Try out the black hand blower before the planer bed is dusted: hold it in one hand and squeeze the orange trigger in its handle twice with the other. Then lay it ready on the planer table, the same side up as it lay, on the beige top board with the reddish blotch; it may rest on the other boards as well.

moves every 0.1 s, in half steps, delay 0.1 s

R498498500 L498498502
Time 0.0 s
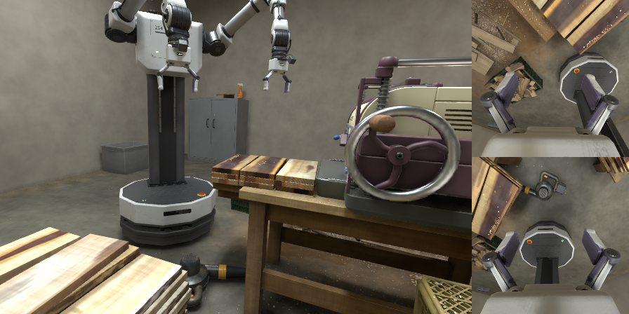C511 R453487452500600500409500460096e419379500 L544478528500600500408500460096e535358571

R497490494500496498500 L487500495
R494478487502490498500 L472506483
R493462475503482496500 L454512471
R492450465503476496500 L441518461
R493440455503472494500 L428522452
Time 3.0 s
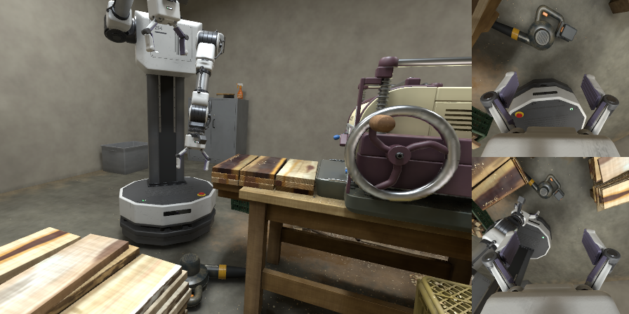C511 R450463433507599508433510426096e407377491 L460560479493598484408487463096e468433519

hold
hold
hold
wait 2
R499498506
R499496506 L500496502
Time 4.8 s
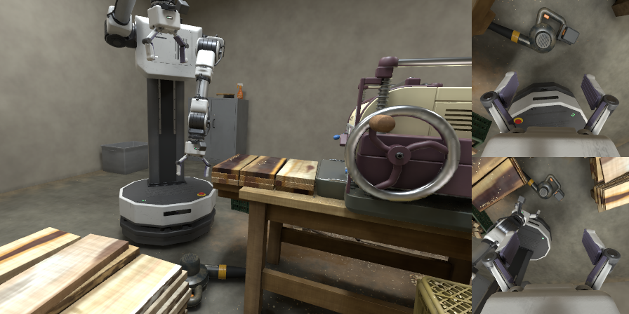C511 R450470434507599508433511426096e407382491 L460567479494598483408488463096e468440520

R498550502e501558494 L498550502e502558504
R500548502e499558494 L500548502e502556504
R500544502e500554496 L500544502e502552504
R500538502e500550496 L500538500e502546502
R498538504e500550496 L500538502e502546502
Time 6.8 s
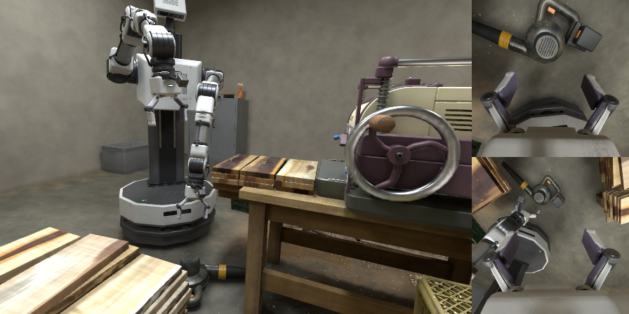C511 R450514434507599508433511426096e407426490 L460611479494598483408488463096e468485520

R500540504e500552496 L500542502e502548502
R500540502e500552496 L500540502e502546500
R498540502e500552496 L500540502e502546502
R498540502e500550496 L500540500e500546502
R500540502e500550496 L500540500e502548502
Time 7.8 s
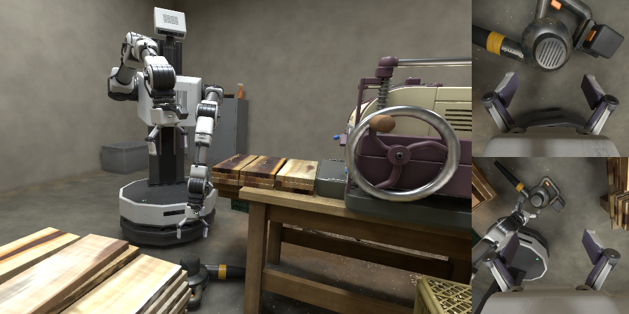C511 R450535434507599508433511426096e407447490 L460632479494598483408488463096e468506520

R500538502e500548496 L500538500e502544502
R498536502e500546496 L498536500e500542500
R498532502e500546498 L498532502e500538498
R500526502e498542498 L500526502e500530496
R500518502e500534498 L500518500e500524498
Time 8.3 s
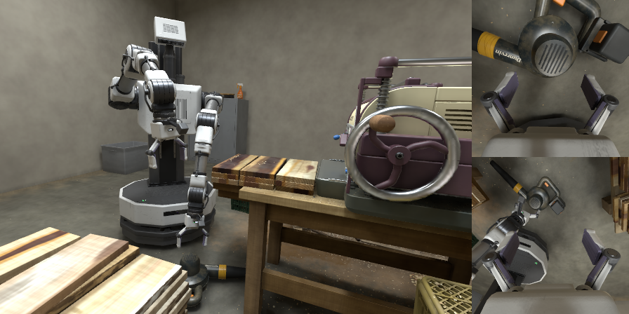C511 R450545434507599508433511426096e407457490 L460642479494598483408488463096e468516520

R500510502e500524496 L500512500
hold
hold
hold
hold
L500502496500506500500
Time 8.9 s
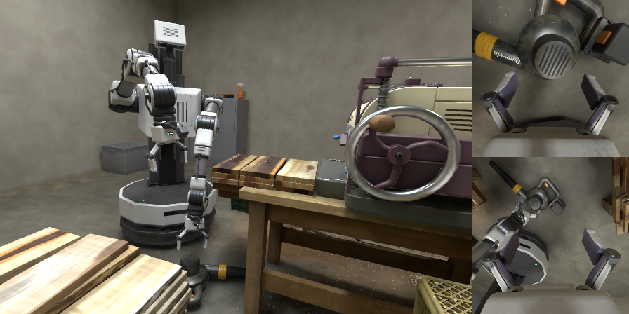C511 R450547434507599508433511426096e407461491 L460644479494598483408488463096e468518520

L499508492498514498500
L499514488498520496500
L498516484500524496500
L498516480500526496500
L498520482498526496500
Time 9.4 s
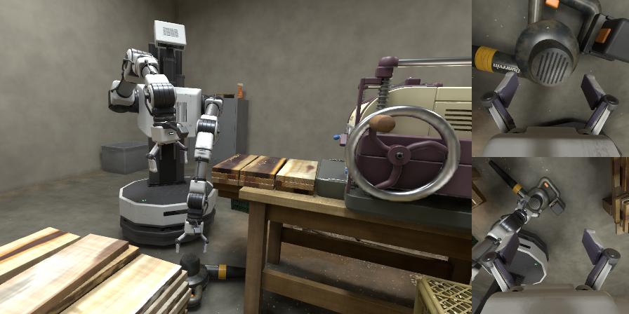C511 R450547434507599508433511426096e407461491 L460647476493598483403490477096e468523521

L498530486495518493500
L499540492493510489500
L500542496491502489500
L500538498491498491500
L500534500491498491500
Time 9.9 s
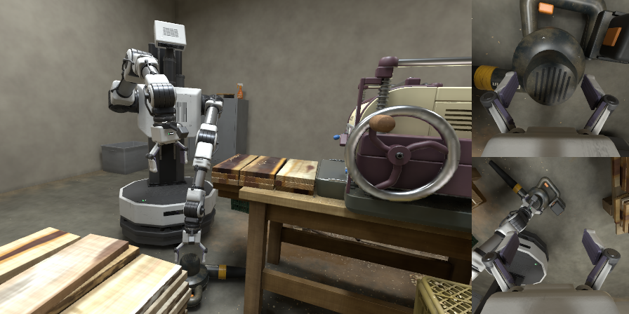C511 R450547434507599508433511426096e407461491 L460656473498598480401496489096e467536526

L500530502493498491500
L500518502
hold
L500498500498500500500
L500498500498500500460
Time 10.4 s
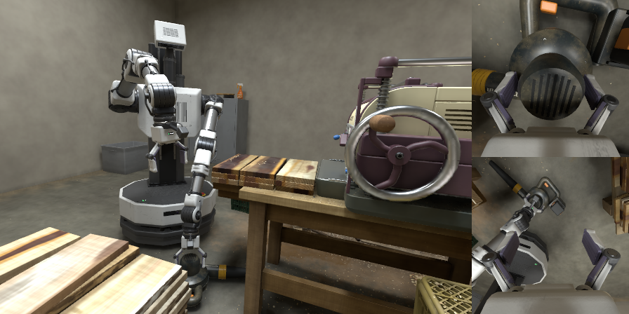C511 R450547434507599508433511426096e407461491 L460662473503597476401500488096e465545532

L500498502498500500460
L500498504500500500460
L502496504500500500460
L502494502500500500490
R498498502 L502484502500500500490
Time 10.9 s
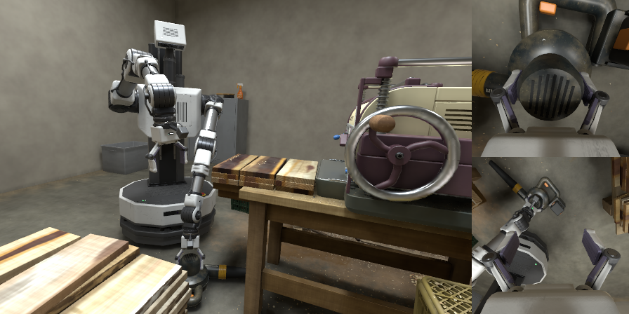C511 R450547434507599508433511426096e407461491 L459662473503597475401500488083e465545532

L503470506502500502490
L501452512504496503500
L502446520507492507500
L504446530509490511500
R500498502 L505456528508490513500
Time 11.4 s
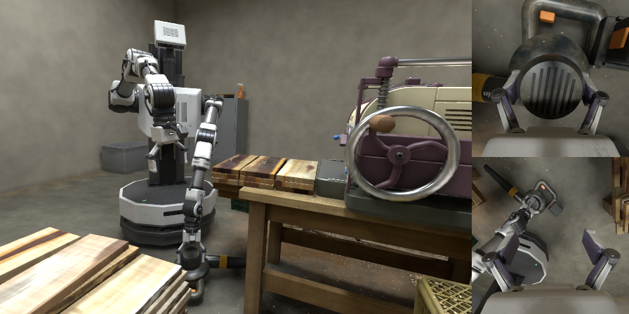C511 R450547434507599508433511426096e407461491 L460655476500598481401497484083e466535526

L505468524507490509500
L504478518505494507500
L501484510501498506500
L500488502
hold
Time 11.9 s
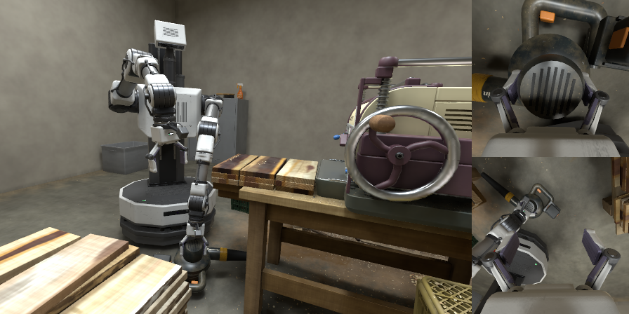C511 R450547434507599508433511426096e407461491 L461651481495599486403492478083e469525522

hold
L496490500
L496490500497498504500
hold
R498492502 L498486502
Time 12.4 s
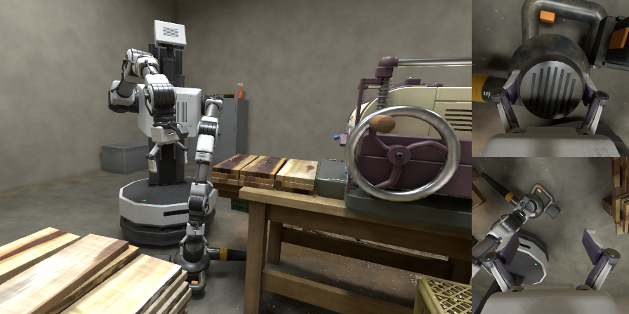C511 R450547434507599508433511426096e407461491 L461651481494599486403491478083e469525522

R498482502e500494496 L498476500e500484500
R498470504e500480496 L496464498e500474500
R498460504e502470496 L496454500e500464502
R500454502e500466496 L496446502e500454500
R500444502e500460496 L498438502e500444498
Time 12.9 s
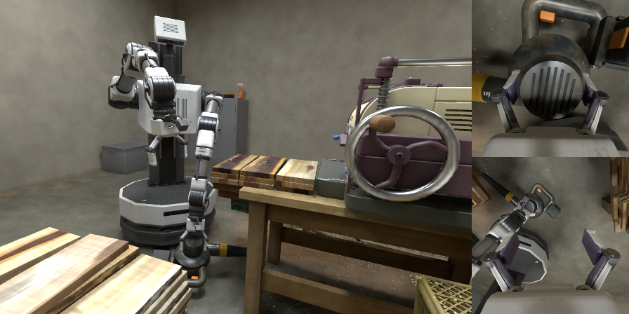C511 R450541434507599508433511426096e407455491 L461644481494599486403491478083e469520522

R498438502e500456498 L498430498e499436494
R498444502e500460496 L498438500e500444496
R498450502e500464496 L498444500e500452500
R500452502e500464496 L496448502e500454500
R500450504e500464496 L496444500e500452500
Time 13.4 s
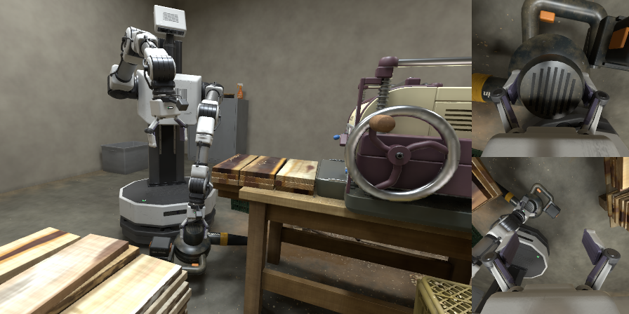C511 R450527434507599508433511426096e407443491 L461630481495599486403491477083e469506521

R498450504e500464496 L496444500e500452500
R498454504e499466494 L498448500e500458500
R498454502e499468494 L496448500e500458500
R498454502e499468494 L496448500e500456500
R498452502e499466494 L496446500e500456500
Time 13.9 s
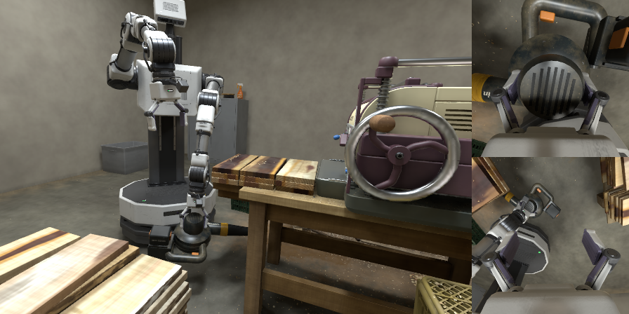C511 R450515434507599508433511426096e407431491 L461618481494599486403491477083e469494521

R500454504e501466494 L498448500e500458500
R500452504e502466496 L498448500e500456500
R498456502e499468494 L496450500e500458500
R498452502e499466494 L496446500e500454500
R498452504e499466494 L496446502e500454500
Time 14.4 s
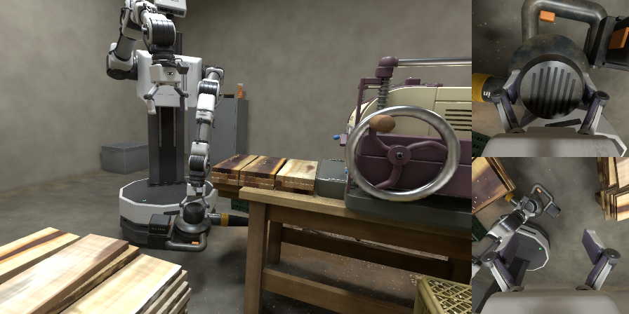C511 R450504434507599508433511426096e407419491 L461607481494599486403491477083e469482521

R500452504e502466496 L496446500e500456500
R498458504e501470494 L496452502e500462502
R498464502e501472492 L498458500e502468504
R498472502e501482492 L498468502e502478504
L496476500497500504500
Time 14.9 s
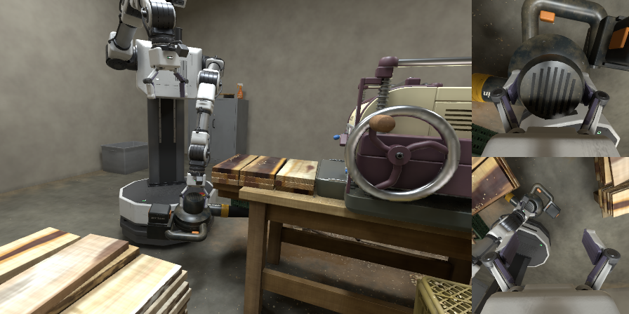C511 R450493434507599508433511426096e407408491 L461597481495599486403492478083e469472521

R498492504
hold
hold
hold
hold
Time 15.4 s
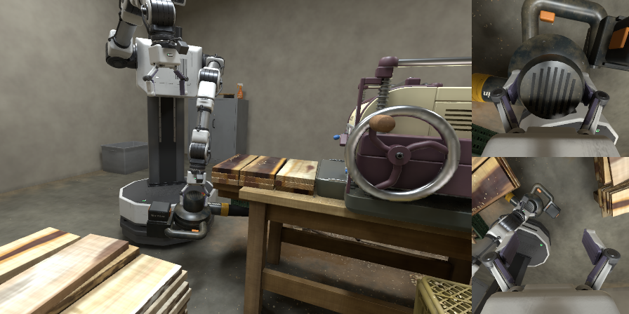C511 R450492434507599508433511426096e407406491 L461596481494599485403490478083e469470521

R500498504500500500460 L498486520505500505500
R500498504500500500460 L499478542511500509500
R498496504500500500460 L504470564515500510500
L507460576519498510500
L509450588524498511500
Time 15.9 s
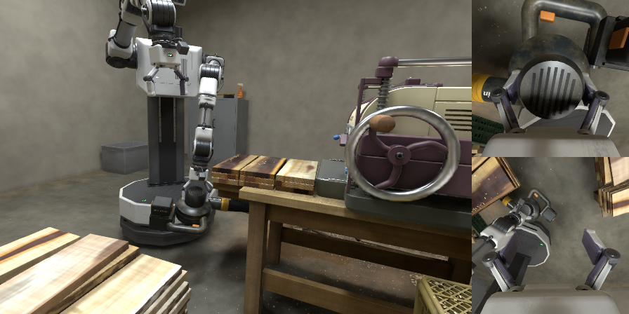C511 R450492434507599508433511426096e407406491 L462593490489599494404488477083e471465520

L507438592524498511500
R498498502498500498464 L509428594520498512500
L511420589517496510500
L510414585515496508500
L510408579511496507500
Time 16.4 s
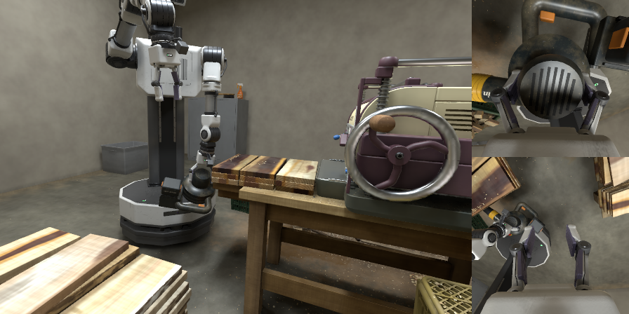C511 R450492434507599508433511426051e407406491 L465578512482598511405485471083e473448517

L509402573507498507500
L510398567503498506500
L512394563500500504500
L515392557498502504500
L518392548494508503500
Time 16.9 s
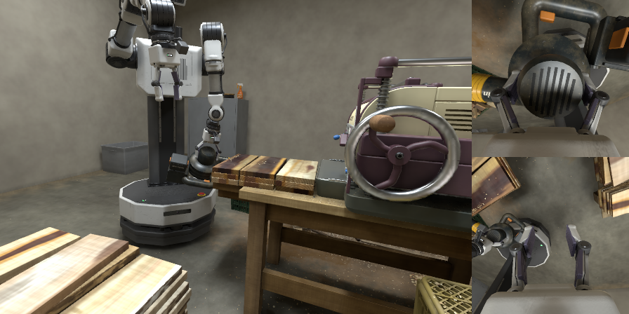C511 R450492434507599508434511426051e407406491 L468554528479597514406484470083e472425517

L523390538490514503500
L525392525486522502500
L528394515482526502500
L529406503480528502500
R500498504 L529416490478528503500
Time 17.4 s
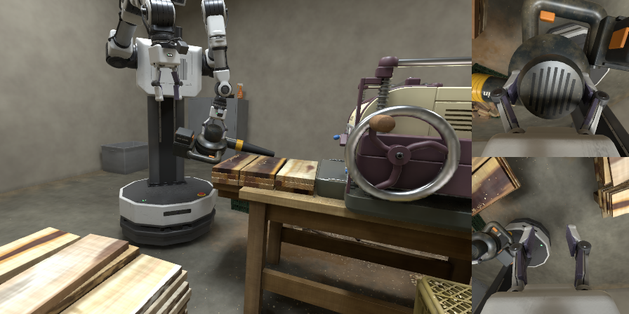C511 R450492434507599508434511426050e407406491 L475528534481598506402482490083e472400525

R509508511504498500500 L527428475480528500500
R519520522506496497500 L525436461480528498500
R526534531509494495500 L525446439482530498500
R535542540511494493500 L524454418482530498500
R542550545513492490500 L523466405485526496500
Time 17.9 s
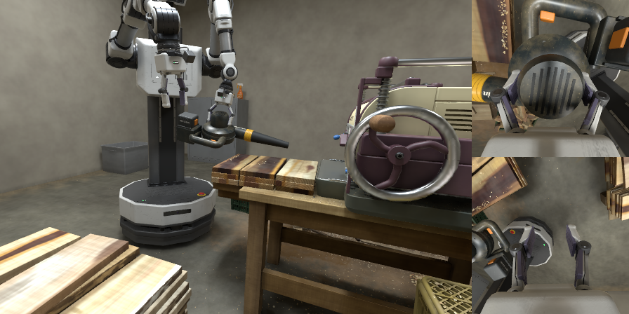C511 R455498438509599513436516425050e409409491 L483513523484599495403485521083e476383535

R549558553515492490500 L518474395487522493500
R549558553515492490500 L513486394491520493500
R548556551515492490500 L510492398493518495500
R542548547515492490500 L509496408493514495500
R535542540511494491500 L507496423496510497500
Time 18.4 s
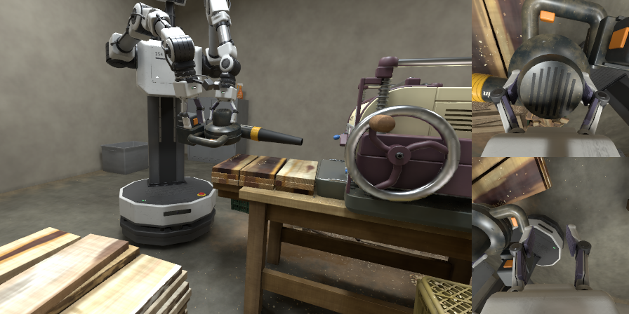C511 R468513451515595527443530423050e415423491 L487511496490599490409494541083e473386533

R526530531509496493500 L503496441496506498500
R517522526507498495500 L501494458496504498500
R508510515 L499492478498502500500
hold
hold
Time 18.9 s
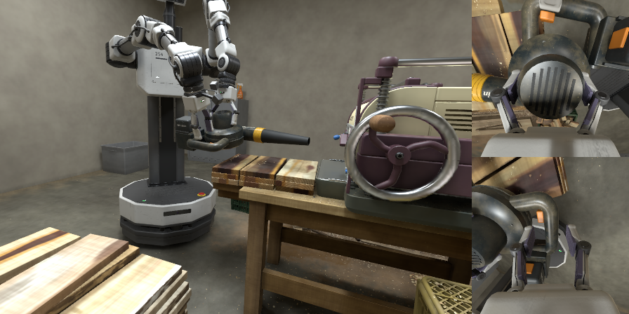C511 R474519456518593533447538424050e417432492 L488513484493599489411499545083e472392529

hold
hold
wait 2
R494496503 L494488503
hold
hold
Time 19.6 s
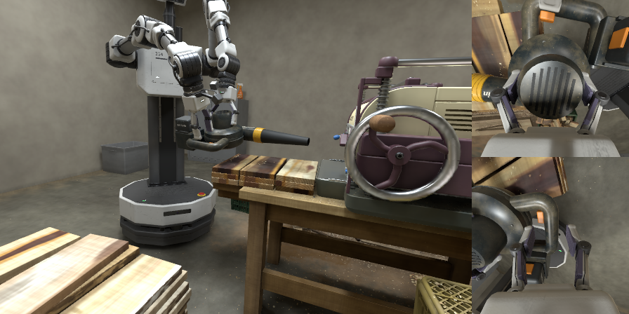C511 R473519456518593533447538424050e417432492 L488513484493599489411499545083e472392529

L498490502502500504500
hold
hold
R505510509500496496500 L498488502498500502500
R512522517498494496500
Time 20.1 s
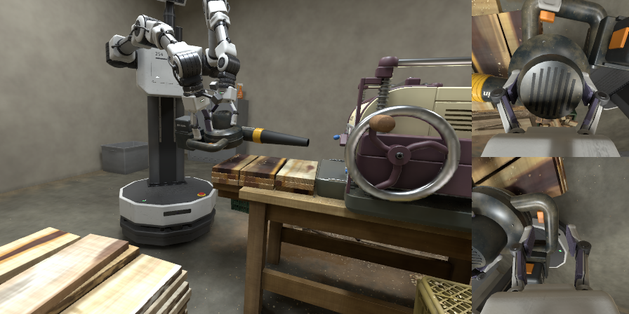C511 R473519456518593533447538424050e417432492 L488513484493599490411498545083e472393529

R515534520498492496500
R515538520500494496500
R510538519
R506534517
R504528516498500498500
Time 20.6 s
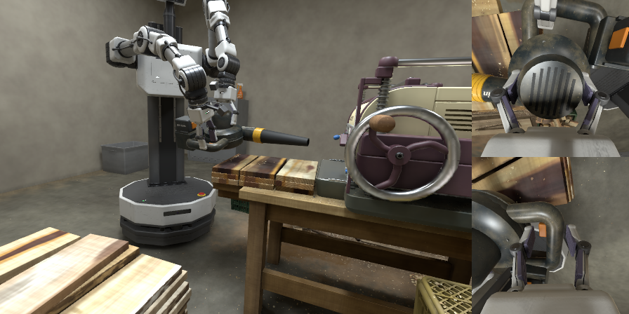C511 R477529460519592534452539421050e419440493 L488513484493599490411498545083e472392529

R504526514
R501514508
hold
hold
R497496504500500500474
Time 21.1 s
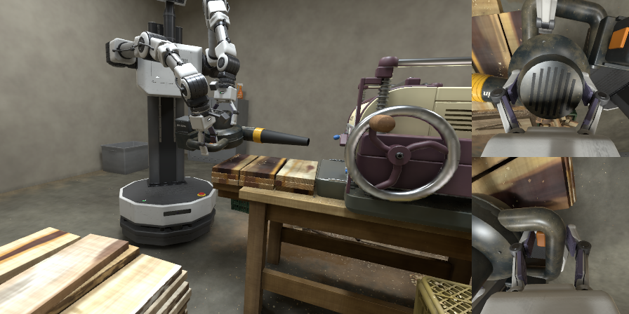C511 R478534462520592533452539421050e419445494 L488513484493599490411499545083e472392529

hold
hold
hold
hold
hold
R499494506500498498515
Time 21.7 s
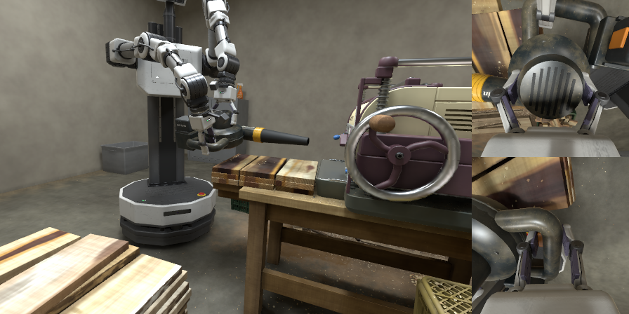C511 R478534462519592533451538422035e419445494 L488513484493599490410498544083e472392529

hold
hold
hold
hold
hold
R497496504500500500475
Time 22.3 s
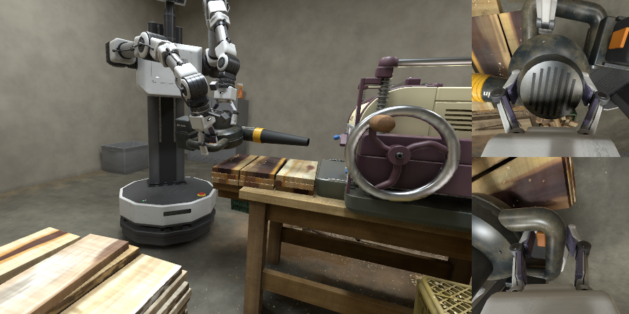C511 R478534462520592533452539421051e419445494 L488513484493599489411498545083e472392529

hold
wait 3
L498490498
hold
hold
R501494506498498498515
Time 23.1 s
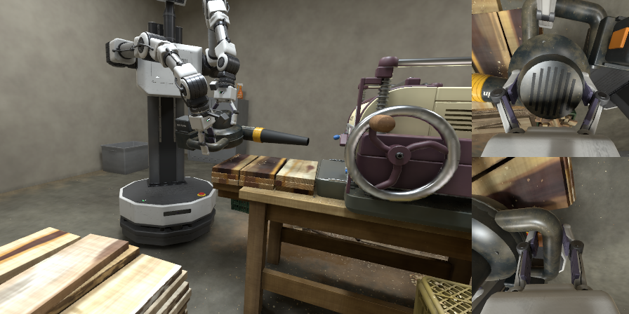C511 R478534462519592533451539422035e419445493 L487512484493599490410498544083e472392529

hold
hold
hold
R494486499
R491468493
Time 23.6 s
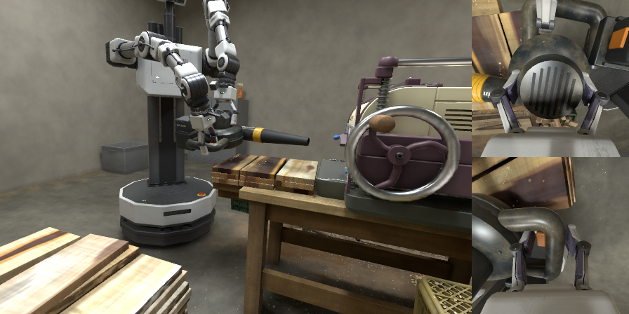C511 R478534462519592533452538421050e419444494 L488513484493599489411499545083e472392529

R486448486
R481432478
R468430470
R451438462
R444450456 L502488504500496502500
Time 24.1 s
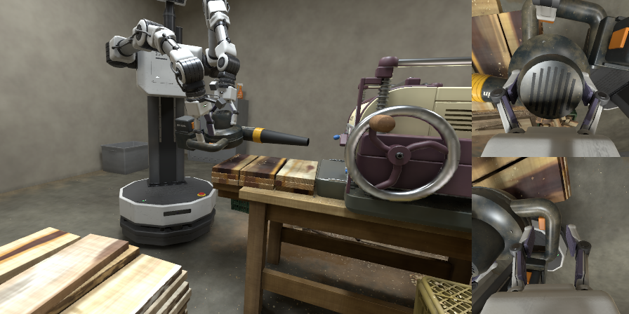C511 R475522457520592533452538421051e417434492 L488513484493599490411498545083e472392529

R445462458 L513486507500490502500
R454472467 L525484511500482504500
R463478476 L534482514498476504500
R476484487 L542480515498470504500
R487492495 L550478514498466502500
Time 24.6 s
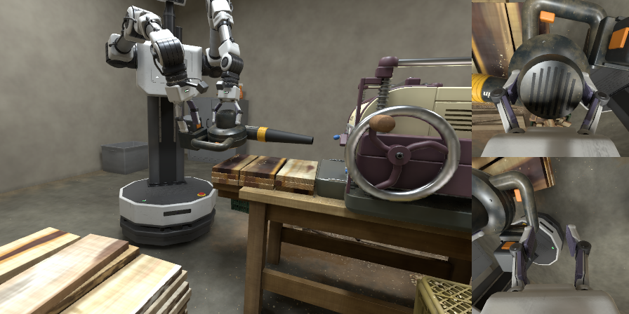C511 R463513447520592533452539421051e410427487 L492512485494599489406498534083e477391530

L556478511500464502500
L558480509500464504500
L559482505498464504500
L561482501496464502500
L564482494498462502500
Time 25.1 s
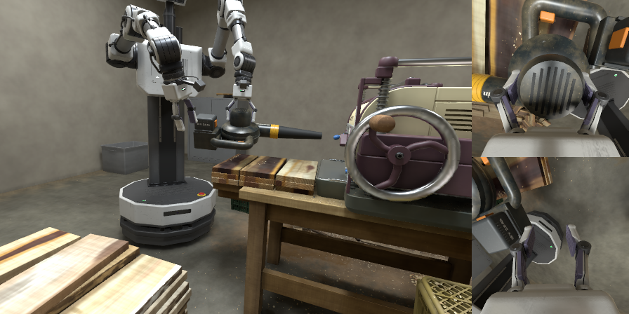C511 R461512445520592533452538421051e409426486 L507510488498599488400498501083e490389534

L565484488498464502500
L568486482496464502500
L573488471496464502500
L576490465496464502500
L576492461494464501500
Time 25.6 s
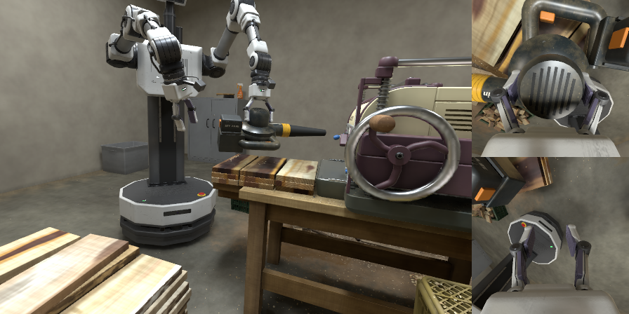C511 R462512446520592533452538421051e410426486 L525509484502599489406499467083e502394536

L574496461492464499500
L568498462492464499500
L564502464492464497500
L558506465489466495500
L547516470485472492500
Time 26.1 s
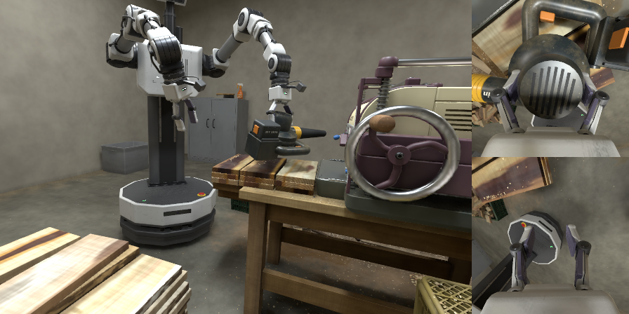C511 R462512446520592533452538421051e410426486 L544512474508599489423500436083e511406534

L532528478480480488500
L517534488480490484500
L505532495482496484500
L500524498484500486500
L496514500487502490500
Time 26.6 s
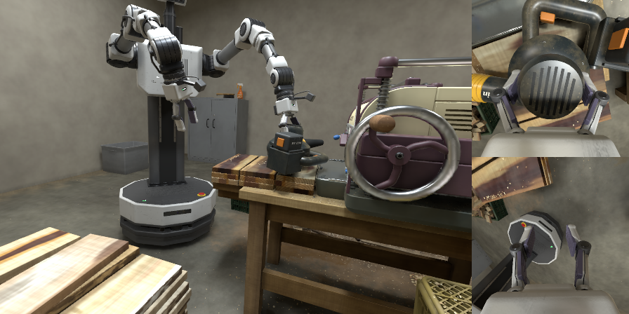C511 R462512446520592533452538421051e410426486 L552523469522595480435499424083e513416532

L494508501489502493500
L494510501
L494510501498500496500
hold
L495500505500500502500
